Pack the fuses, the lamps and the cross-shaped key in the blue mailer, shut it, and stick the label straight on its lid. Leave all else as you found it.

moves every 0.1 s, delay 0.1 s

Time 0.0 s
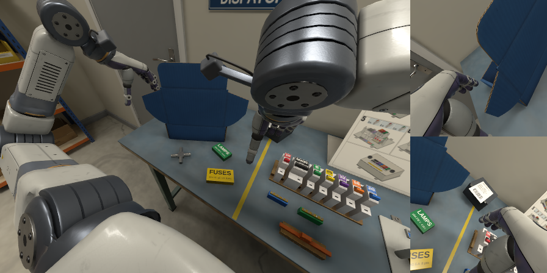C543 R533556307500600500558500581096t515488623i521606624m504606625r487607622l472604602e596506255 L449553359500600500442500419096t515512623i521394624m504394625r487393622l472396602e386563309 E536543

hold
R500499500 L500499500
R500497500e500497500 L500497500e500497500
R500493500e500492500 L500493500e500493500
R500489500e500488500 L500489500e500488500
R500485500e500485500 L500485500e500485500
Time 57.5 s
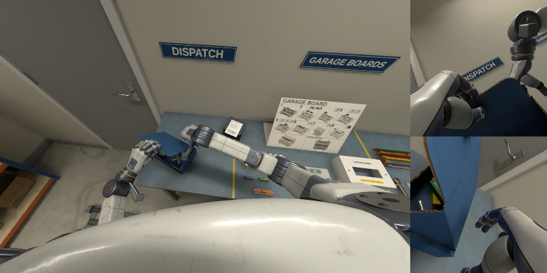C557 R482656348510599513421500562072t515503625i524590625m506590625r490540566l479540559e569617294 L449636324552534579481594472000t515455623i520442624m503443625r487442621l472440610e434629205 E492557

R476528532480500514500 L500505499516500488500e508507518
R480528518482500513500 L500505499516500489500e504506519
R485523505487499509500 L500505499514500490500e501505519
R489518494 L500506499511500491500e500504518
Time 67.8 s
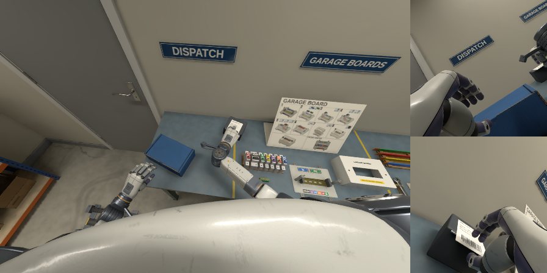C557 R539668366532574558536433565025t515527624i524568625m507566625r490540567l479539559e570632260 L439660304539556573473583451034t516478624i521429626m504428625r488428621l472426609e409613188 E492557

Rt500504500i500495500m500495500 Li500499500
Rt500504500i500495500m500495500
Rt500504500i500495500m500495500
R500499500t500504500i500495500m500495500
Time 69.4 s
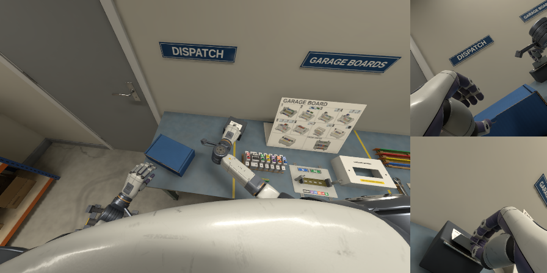C557 R539660366532574559535433565000t515541623i523553624m506552624r490540562l479540556e572631260 L439660304539556573473583451034t515478625i521429625m504429626r488428621l472426609e408613188 E492557

R464473482501474500500l500500498
R458479481501473500500r500501497l500500498
R454484480501474501500
R453486480502475501500e516494503
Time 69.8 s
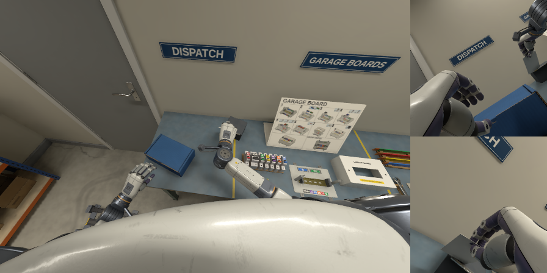C557 R526649360513574566514432572000t516541623i523552625m506552624r491540559l479540553e581630257 L439660304539556573473583451034t515478625i521429625m504429626r488428621l472426609e408613189 E492557

R453488480502475501500m499495498r499501499l500501499e514494507
R453489480501475500500e512494511
R452491480501474500500e508495512
R452491481501475501500t500508497r500501499l500501499e506494516
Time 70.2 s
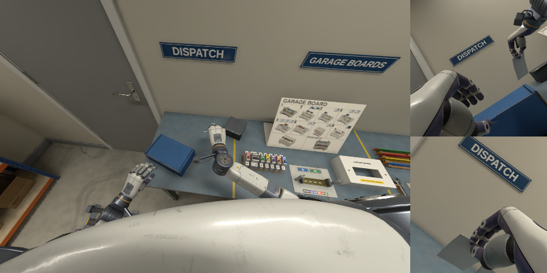C557 R507644352489572568490431572000t516541623i523552625m506552624r490542557l479541552e587628259 L439660304539556573473583451034t515478625i521429625m504429626r488428621l472426609e409613189 E492557

R451492482501474501500
R451493482501474501500 L499500502498500501500
R452495483501474501500 L496497513489501505500
R451497484501474501500 L493492525480501511500
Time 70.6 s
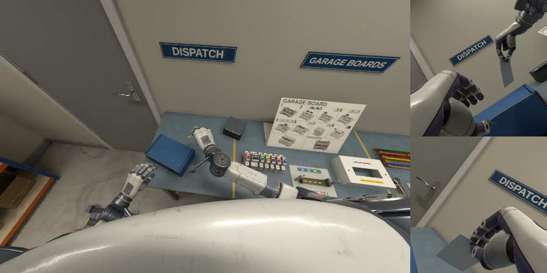C557 R484640343463571560464430561000t515541623i523552625m505552624r490542556l478542551e587625269 L439660304539558572473582449034t515478625i521429625m504429626r488428621l472426609e405612190 E492557

R452499486501474500500e493489537 L489490532475500514500
R453501488501474500500 L488491532475499514500
R463502493500479500500 L488493526479499511500
R473504496500485501500 L490495519484499509500
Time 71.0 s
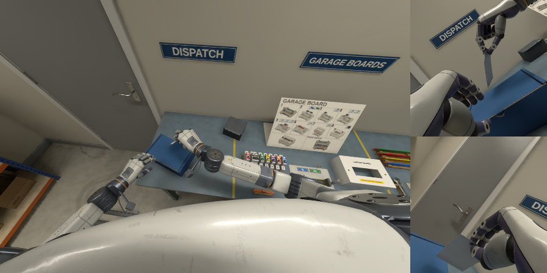C557 R465640337445570545445429544000t515541623i523552625m505552624r490542556l478542551e584621282 L435658315527583548460556427034t515478625i521429625m504429626r488428621l472426609e377596210 E492557

R481505498500490501500m500494497 L493497513487499507500
R483505497500491500500 L494497512488500507500
R483505499500492500500 L494497512488500507500e483470542
R489510500500495500500 L494498514488500507500
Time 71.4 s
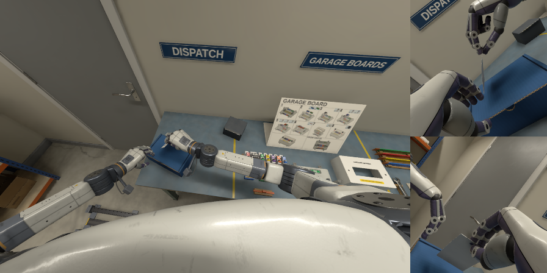C557 R456641335438570537440428535000t515541623i523552625m506551624r490542556l478542551e579620288 L431657321518593533456537418034t515478625i521429625m504429626r488428621l472426609e367582229 E492557

R497514500 L496499514487500507500
R503515498 L496499515487500507500e498487533
R504515498 L498499514487500507500e501494528
R507519496 L505500518487500507500e507505530
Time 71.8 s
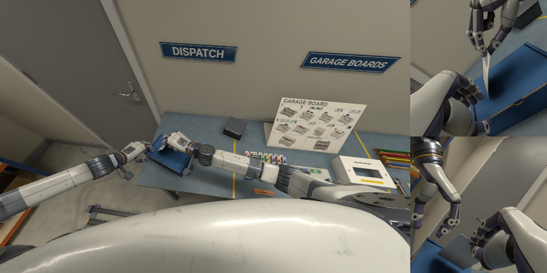C557 R455647335437570535439428534000t515540623i523552625m506551624r490542556l478542551e577623283 L429657325508598516454518413034t515478625i521429625m504429626r488428621l472426609e366577242 E492557

R512525494 L511502526486500507500e513512538
R514528493 L520505531489500505500e518518541
R513527494t499508498 L525507532e520519538
R510522495 L525507527
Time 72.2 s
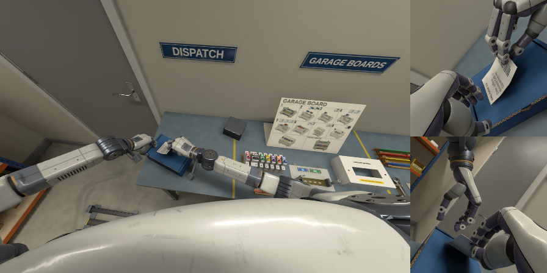C557 R459655333437570535439428534000t515540623i523552625m506551624r490542556l478542551e577627274 L432658334501600501453501412034t515478625i521429625m504429626r488428621l472426609e370581253 E492557

R507518496 L520505521
R503511498 L512503513
Rt500509497i499494498m500493496 L505501506
R500501500 L501501502
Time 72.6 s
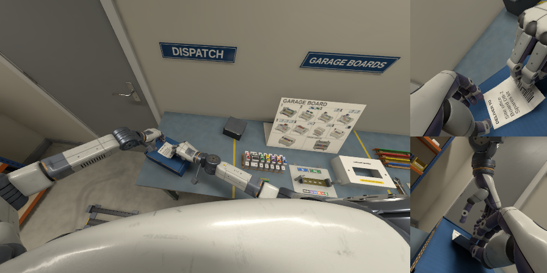C557 R461662331437570535439428534000t515541624i523552625m506551624r490542556l478542551e574630265 L440660342500600500453500412034t515478625i521429625m504429626r488428621l472426609e376586263 E492557

hold
hold
R501500502500495500500
R501500503500491500500
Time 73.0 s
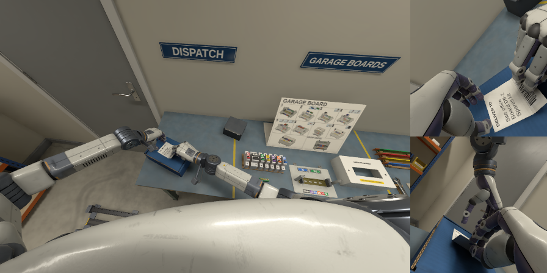C557 R461663331437570535439428533000t515540624i524552625m507551624r490542556l478542551e575630266 L440660343500600500453500412034t515478625i521429625m504429626r488428621l472426609e376587263 E492557

R502500504500492500500
hold
hold
hold
